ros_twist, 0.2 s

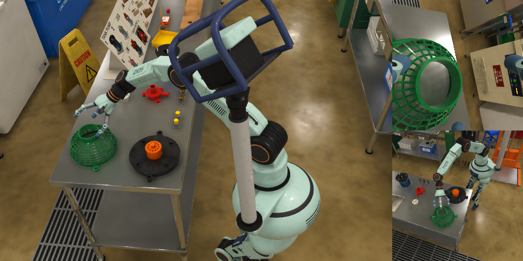R 709 211 994, 42 64 -64, 90 -21 38, 122, tips 0 -69 147, 60 35 147, -59 35 146. Base. Camera -429 855 2169, 45 -53 -72, -80 -60 -5

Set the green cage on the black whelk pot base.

twist: {linear: {x: 0.051, y: 0.050, z: -0.070}, angular: {x: 0.00, y: 0.00, z: 0.00}}
gripper: {position: 0.121}
thumb: {thumb_x: 0.000, thumb_y: 0.000, thumb_z: 0.000}
index: {index_x: 0.000, index_y: 0.000, index_z: 0.000}
middle: {middle_x: 0.000, middle_y: 0.000, middle_z: 0.000}
cmd_vel: {linear: {x: 0.000, y: 0.000}, angular: {z: 0.00}}
